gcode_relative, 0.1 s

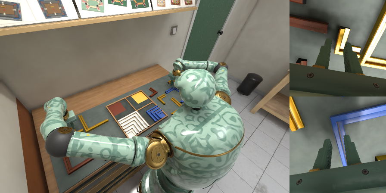R 486 -346 54, -1 0 -100, -100 -5 1, 24. L 538 487 54, 1 0 -100, 1 -100 0, 24. Base. Camera -29 414 773, 53 -46 -71, -60 -80 7

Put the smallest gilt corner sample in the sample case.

T1 G91 G1 X0.6 Y-0.2 Z-4.7
T2 G91 G1 X-1.4 Y-1.1 Z-4.5
